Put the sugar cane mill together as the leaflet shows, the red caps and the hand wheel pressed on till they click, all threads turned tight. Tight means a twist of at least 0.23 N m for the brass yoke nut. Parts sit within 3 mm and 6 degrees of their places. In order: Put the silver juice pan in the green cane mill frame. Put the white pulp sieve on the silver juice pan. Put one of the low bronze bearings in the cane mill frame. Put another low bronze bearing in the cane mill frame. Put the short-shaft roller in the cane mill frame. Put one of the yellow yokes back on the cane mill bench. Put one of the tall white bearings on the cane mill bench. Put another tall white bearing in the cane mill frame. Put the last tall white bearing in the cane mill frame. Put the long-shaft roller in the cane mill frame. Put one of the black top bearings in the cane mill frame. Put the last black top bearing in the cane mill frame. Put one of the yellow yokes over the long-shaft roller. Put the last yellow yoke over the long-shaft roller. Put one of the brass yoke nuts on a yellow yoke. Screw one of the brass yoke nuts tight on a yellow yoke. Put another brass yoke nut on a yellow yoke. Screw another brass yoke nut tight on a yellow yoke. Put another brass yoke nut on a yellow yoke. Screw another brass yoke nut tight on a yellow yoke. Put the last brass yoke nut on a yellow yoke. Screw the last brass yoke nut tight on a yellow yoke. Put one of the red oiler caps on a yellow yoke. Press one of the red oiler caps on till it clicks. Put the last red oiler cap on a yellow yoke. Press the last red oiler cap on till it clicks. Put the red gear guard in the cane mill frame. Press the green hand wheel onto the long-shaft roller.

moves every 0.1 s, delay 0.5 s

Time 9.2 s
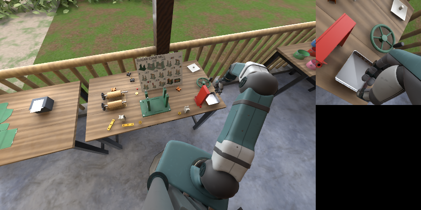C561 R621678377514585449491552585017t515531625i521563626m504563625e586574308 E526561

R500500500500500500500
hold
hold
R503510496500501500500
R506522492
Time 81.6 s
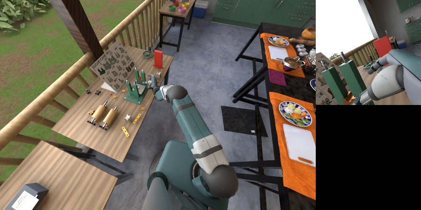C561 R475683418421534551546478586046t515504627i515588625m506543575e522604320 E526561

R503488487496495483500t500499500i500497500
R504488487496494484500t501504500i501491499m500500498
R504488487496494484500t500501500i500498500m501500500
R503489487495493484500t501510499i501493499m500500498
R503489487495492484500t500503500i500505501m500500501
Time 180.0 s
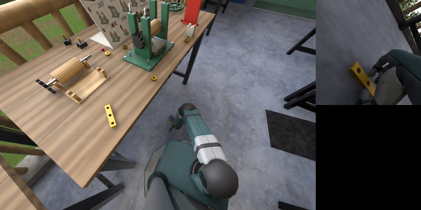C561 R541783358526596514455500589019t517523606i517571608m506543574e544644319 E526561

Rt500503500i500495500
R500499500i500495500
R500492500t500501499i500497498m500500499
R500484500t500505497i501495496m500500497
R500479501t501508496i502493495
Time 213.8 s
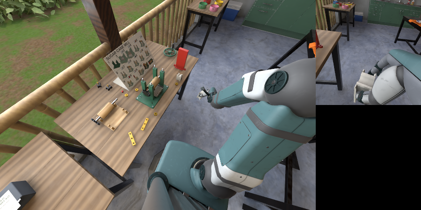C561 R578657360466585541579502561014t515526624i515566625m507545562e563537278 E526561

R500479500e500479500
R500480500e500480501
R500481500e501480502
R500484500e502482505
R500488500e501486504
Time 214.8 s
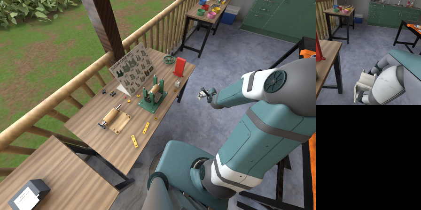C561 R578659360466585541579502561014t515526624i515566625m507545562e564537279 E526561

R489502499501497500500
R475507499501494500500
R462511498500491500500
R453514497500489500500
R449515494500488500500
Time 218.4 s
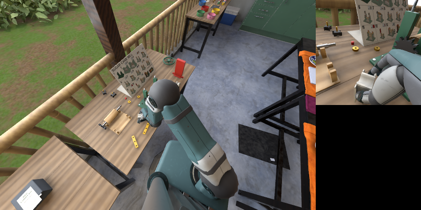C561 R464701336446584496495501600014t515526624i515566625m507545562e505571298 E526561

hold
hold
R501500500
R501502500
R500503500t501516496i503480493
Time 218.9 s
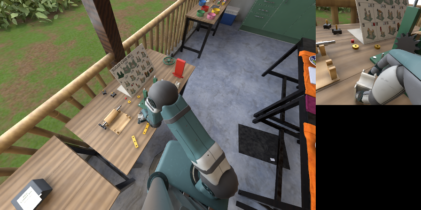C561 R464704336446584496495501600014t515526624i515566625m507545562e504574299 E526561

hold
hold
Rt500513497i502485496
Rt500504499i501495499
Rt500499500i500501500
Rt500497500i500503500
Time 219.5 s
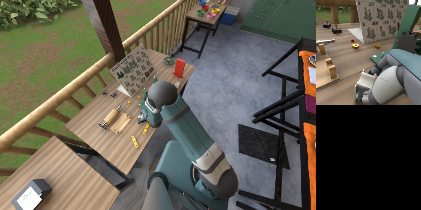C561 R464705336446584496495501600014t516526624i515566625m507545562e504575300 E526561

Rt500495500i500505500
Rt500485500i500515500m500499505
Rt500488500m500499506
Rt500492500i500509500m500500506
Rm500500506
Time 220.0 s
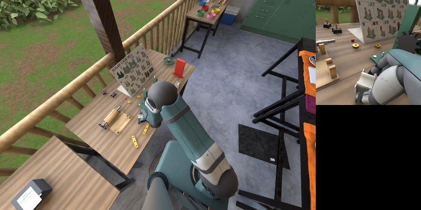C561 R464705336446584496495501600017t515525624i515568626m507545562e504575300 E526561

Rm500500506
R500498500
R500490500
R501480500
R501474499
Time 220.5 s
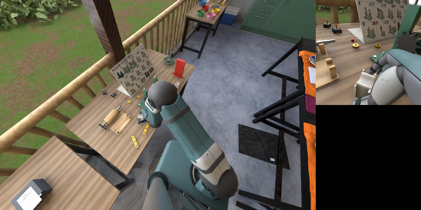C561 R464705336446584496495501600036t515512624i515582626m507544568e504575300 E526561

R500471499
R499474500
R500480500
R500489500
hold
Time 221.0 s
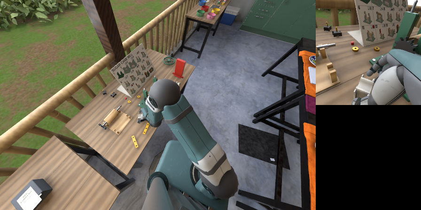C561 R464701336446584496495501600036t515511624i515582626m507544574e506571298 E526561

hold
hold
Ri500501500m500500501
Rt500495501i501507501m499501512
Rt500486501i503515500m498509532
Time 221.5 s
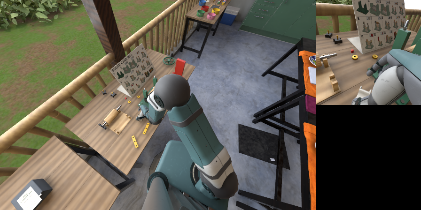C561 R464689336446584497495501600036t515511624i515582626m507544574e510561293 E526561

Rt500480500i505520499m498538547
Rt500482498i505515498m498559538
Ri503509498m500546520
Rm500527502
Ri501503499m500512499
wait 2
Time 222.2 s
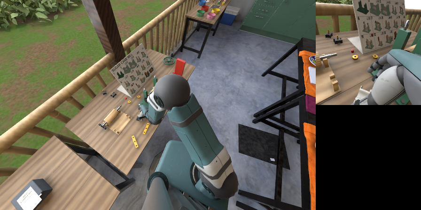C561 R464689335446584496495501600061t515499625i518597626m505553606e510561293 E526561

hold
hold
hold
hold
R511497503500503501500t500516501i500489500m500487500
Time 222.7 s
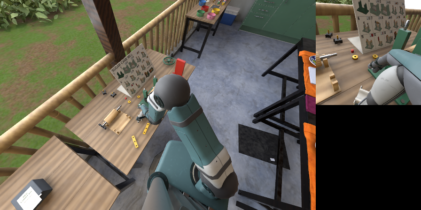C561 R464689335446584496495501600096t515488623i521604625m504605625e510561293 E526561

R524495506500506502500
R536494509501509503500t500514501i500488500m500487501
R545493510501512503500t500511500i500489500m500487501
R550492511501514504500t500513500i500487500m500488500
R551492512501515504500i500488500m500488500
R547496519501515504500t500501500i500499500m500499500
R541500528501514504500t500506499i500497499m500497499
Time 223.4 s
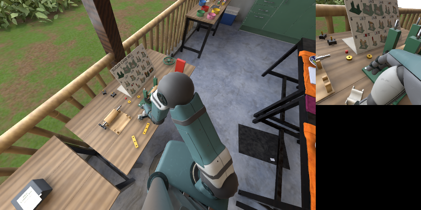C561 R469688337445584499499501600080t515500625i521594626m504596625e512560294 E526561

R528504537501511503500t500502500i500497500m500496500
R517508541501508502500t500503500
R510508535501506502500t500504500i500496500m500498500
R507505524501504501500t500499500i500499500
R505502512t499500500m500499500
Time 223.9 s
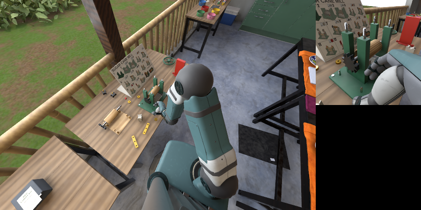C561 R495684346440579516526500596052t515514625i521581626m504581626e524557299 E526561

Rt500499500m500499500
R501500501
hold
B501500499
B508500493
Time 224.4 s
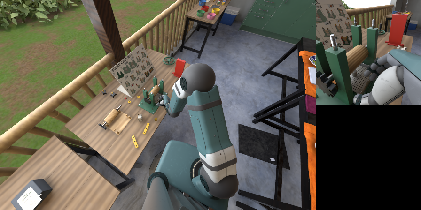C561 R502687362440576524538500593043t515518624i521576625m504577625e530563306 E526561

B522500482
B537499470
R502501503 B549498461
B555498456
B556498457
R500500499 B552498459
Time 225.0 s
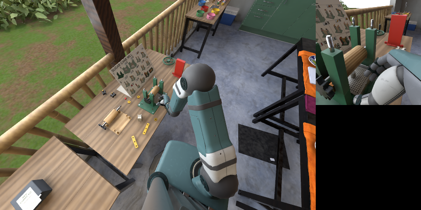C561 R503687363440576525538499592044t515517624i521576625m504576625e531563307 E526561

B544498465
B531499476
B516500489
hold
R499499498
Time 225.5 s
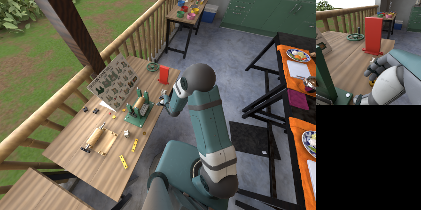C561 R503688363440576525538499592044t515517624i521576625m504576625e531563306 E526561

hold
hold
hold
hold
R495502510
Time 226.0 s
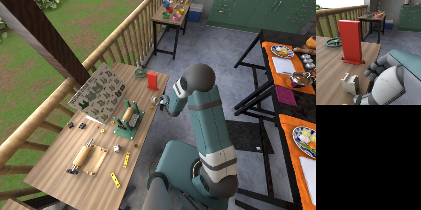C561 R502688363440576525538500592044t515517624i521576625m504576625e531563306 E526561

R490506521500499500500
R485514528
R484520531499499500500
R487522525
R492521516500499500500
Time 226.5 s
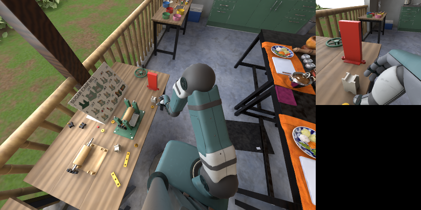C561 R502688363440576525538499592044t515517624i521576625m504576625e531563306 E526561

R497520508
R500518503
R501510500
hold
R501500500
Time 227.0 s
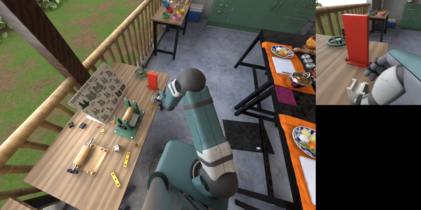C561 R495696376440577523537501593044t515517624i521576625m504576625e527573311 E526561

hold
Rt500505500i500495500m500495500
hold
Rt500505500i500495500m500495500
Rt500504500i500495500m500495500
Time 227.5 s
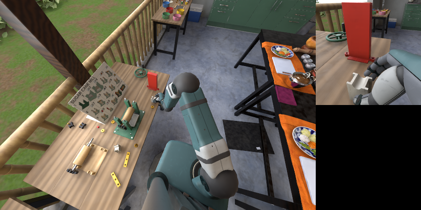C561 R494703378440577523536500593044t515517624i521576625m504576625e526580315 E526561

Rt500504500i500495500m500495500
Rt500504500i500495500m500495500
Rt500504500i500495500m500495500
Rt499500500i500498500m500495500
Rt500505499i500498499m500499499
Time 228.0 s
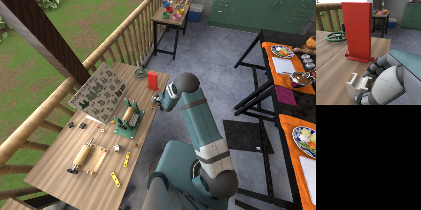C561 R494703378440577523536500593036t515521624i521572625m504572625e526580315 E526561

Rt501512497i500494498m500498498
Rt502520495i500490497m500496498
R500500500500500500500i499489497m500495498
R500498500t501518495i499488497m500494498
R500489500m500493498
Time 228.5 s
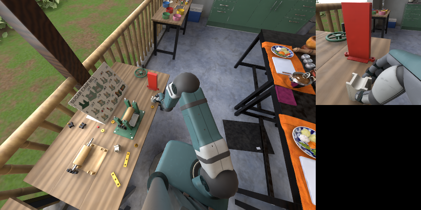C561 R494703378440577523536500593026t515524625i521566626m504566626e526580315 E526561

R501478500
R501468502
R500462504
R500456507
R501452509500501500500
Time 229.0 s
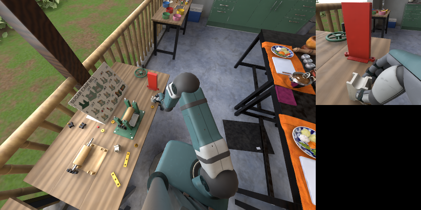C561 R494703378440577523536500593024t515527624i521566625m504566625e526580315 E526561

R501449511
R500449511
R500450510500501500500
R501450510
R502452510
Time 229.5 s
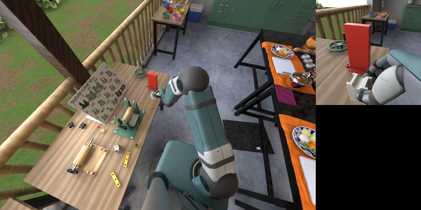C561 R495685380440577524537500593024t515527624i521565625m504566625e529566308 E526561

R501456510500501500500
R501465508
R501476505
R500488503
hold
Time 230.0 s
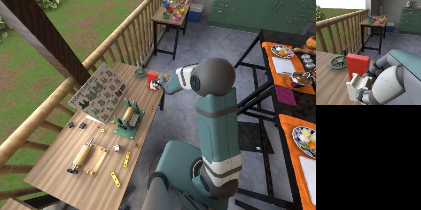C561 R495658386441577525538500592024t515527624i521565625m504566625e534550295 E526561

R500500500
hold
B499500501
B493500507
B482500520
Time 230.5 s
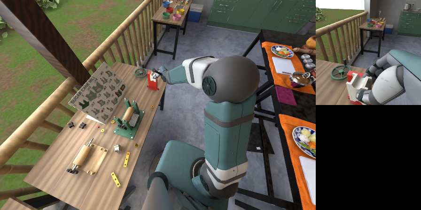C561 R496642389441577525539500592024t515527624i521565625m504566625e537543288 E526561

R498499498 B469499535
B457498549
R499499497 B448497558
R500499498 B441496564
B437496568
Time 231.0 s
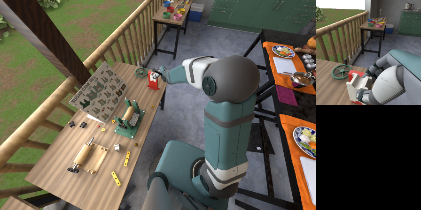C561 R495643389441577525539500592024t515527624i521565625m504566625e537543288 E526561

B436496568
B438496566
B443496562
B450497553
B459498542
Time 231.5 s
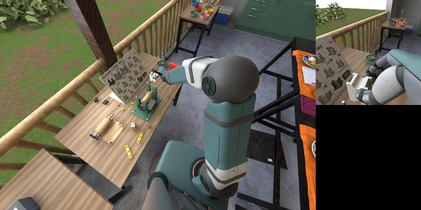C561 R495642389441577525539500592024t515527624i521565625m504566625e540543291 E526561

R502500501 B470498530
B484499517
R502501502
hold
hold
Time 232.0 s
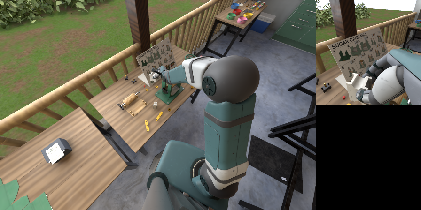C561 R495642389441577525539500592024t515527624i521565625m504566625e539543290 E526561

hold
hold
hold
hold
hold
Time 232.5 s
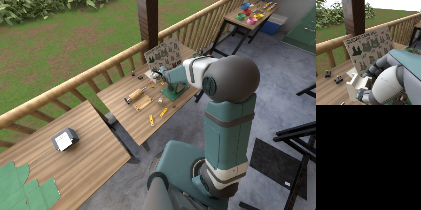C561 R496643389441577525539500592024t515527624i521565625m504566625e537543287 E526561

R509499507500502500500
R519500516500504500500
R529500525500506500500
R536499530501508500500
R541499531501509501500
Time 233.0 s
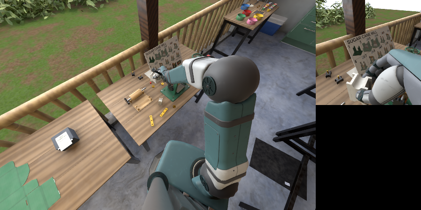C561 R496642389441577525539500592024t515527624i521565625m504566625e537543288 E526561

R544500530501509501500
R546500528501508500500
R547500527501508500500
R548501526501508500500
R549502524500508500500
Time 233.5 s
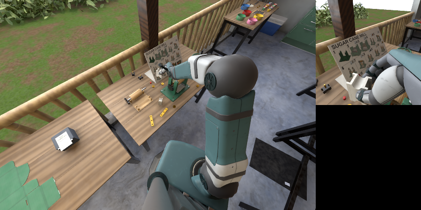C561 R509642401443576531548500588024t515527624i521565625m504566625e540546292 E526561

R550503522500508500500
R550505520501508501500
R548508518501508501500
R545509515501507500500
R536508511501505500500
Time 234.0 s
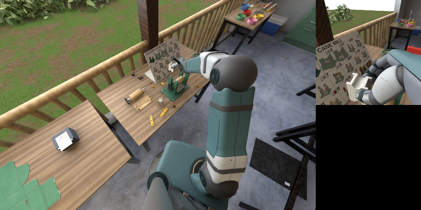C561 R533643416448576540561499579024t515527624i521565625m504566625e548552300 E526561

R525506507501504500500
R514503503
hold
hold
hold
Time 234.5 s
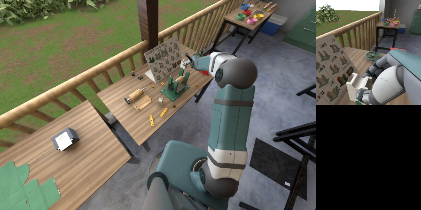C561 R555646425454575547571499571024t515527624i521565625m504566625e557559306 E526561

hold
R500499500
R500504500
R500513501
R500519501
R500519501
R500515500
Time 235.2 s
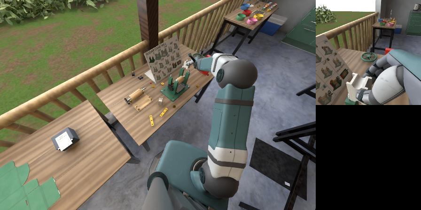C561 R562648427455575549573499568024t515527624i521565625m504566625e559561308 E526561

R500511499
R500509499
R500508500
R500507500
hold
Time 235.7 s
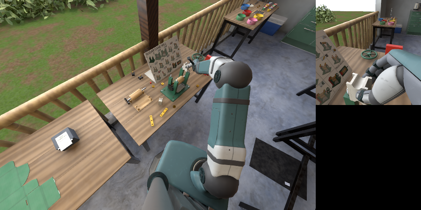C561 R562655428455575549573499568024t515527624i521565625m504566625e559565310 E526561

hold
hold
hold
R500510500
R500520499
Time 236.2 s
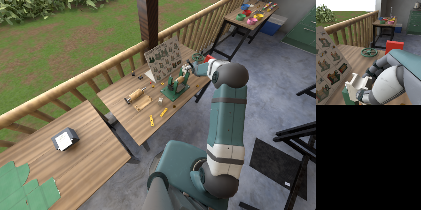C561 R562660428455575549573499568024t515527624i521565625m504566625e560568312 E526561

R500525500
R500526500
R500525500
R500524500
R500518499
R500511499
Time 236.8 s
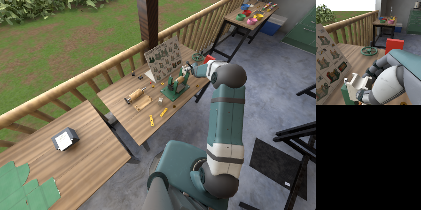C561 R562664428455575549573499568024t515527624i521565625m504566625e560570314 E526561

R500505500
hold
hold
Rt501513496i500490497m500495498
Rt500504499i500497499m500498499
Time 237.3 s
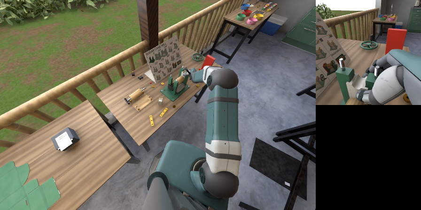C561 R562677428455575549573499568024t515527624i521565625m504566625e560578318 E526561

Rt500499500i500501500m500501500
Rt500497500i500503500m500503500
Rt500495500i500505500m500505500
Rt500490500i500511500m500511500
Rt500493500i500509500m500508500
Rt500496500i500505500
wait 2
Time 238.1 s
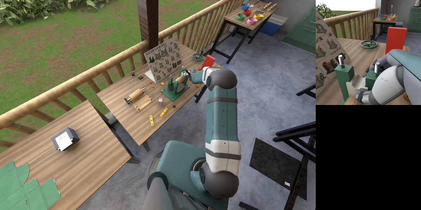C561 R562678428455575549573499568028t515524624i521568626m504568625e560579318 E526561

R501498499
R505491494500501500500
R510482489
R513471484500502500500
R513463479500502500500
R508460472499502500500
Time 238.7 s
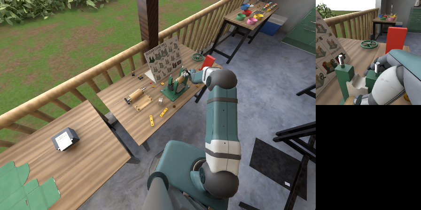C561 R562678428455575549573499568045t515517624i521577626m504577625e560579318 E526561

R502461466
R490466463500498498500
R477473465500494495500
R465485473499489492500
R456496482499486490500
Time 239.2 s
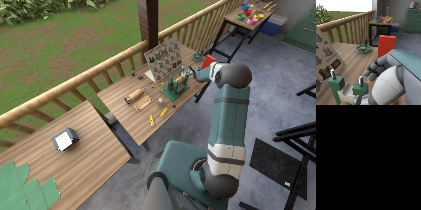C561 R568664420457575551575498566045t515517624i521577626m504577625e562568312 E526561

R452504489499484490500
R452507491499484490500
R453508491500484489500
R454508490501484489500
R455508488501484490500
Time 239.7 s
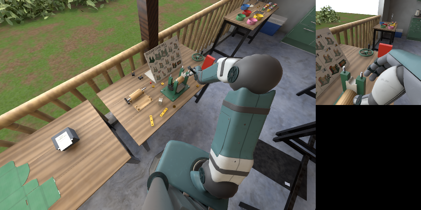C561 R558651403458578546567493573045t515517624i521577626m504577625e558549297 E526561

R455508487501484490500
R456508485502484490500
R456509484502484490500
R457508483502484490500
R458509481503484490500
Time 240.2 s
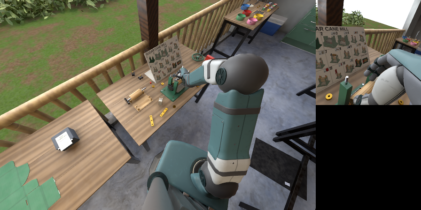C561 R534655397463586534540481590045t515517624i521577626m504577625e549548296 E526561

R459508480503484490500
R459508479503484490500
R460508478504484490500
R461509477504484490500
R462509476504484491500
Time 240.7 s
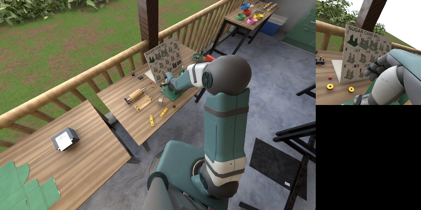C561 R512659388472592528508473596045t515517624i521577626m504577625e541549296 E526561

R463508474505484491500
R464508472505484491500
R465509472505484491500
R467509471506484491500
R468509470506484491500
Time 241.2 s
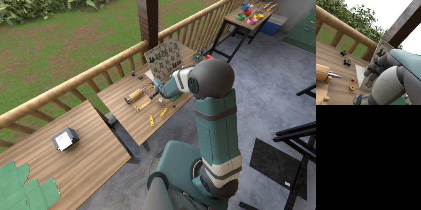C561 R492664377481594527473468591045t515517624i521577626m504577625e532550294 E526561

R468509470506484491500
R470509469506484491500
R471509468507484492500
R472509467507484492500
R473509466507484492500
